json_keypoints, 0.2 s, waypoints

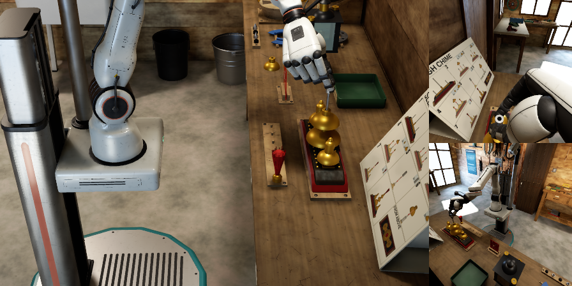R 665 -24 251, 49 -12 -86, -21 -98 2, 1, tips 22 51 176, 23 82 178, 9 64 89, -14 61 80, -31 59 72. Base. Camera 325 -1452 1040, 1 82 -57, 100 -2 -1
{"arm": {"points": [606.3, -9.3, 354.3, 667.2, -13.8, 250.5, 662.7, -34.4, 250.9], "thumb": [21.8, 50.8, 176.4], "index": [22.5, 82.0, 177.8], "middle": [9.4, 64.4, 89.2], "ring": [-14.4, 60.8, 79.6], "little": [-31.1, 59.4, 72.2]}, "base": [0.0, 0.0, 0.000]}

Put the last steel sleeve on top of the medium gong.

{"arm": {"points": [606.0, -9.6, 344.2, 667.1, -14.0, 240.5, 662.8, -34.1, 240.8], "thumb": [24.1, 65.0, 172.2], "index": [24.4, 68.5, 173.2], "middle": [9.3, 64.3, 89.0], "ring": [-14.6, 61.1, 79.0], "little": [-30.2, 58.8, 72.7]}, "base": [-0.4, 0.2, 0.000]}
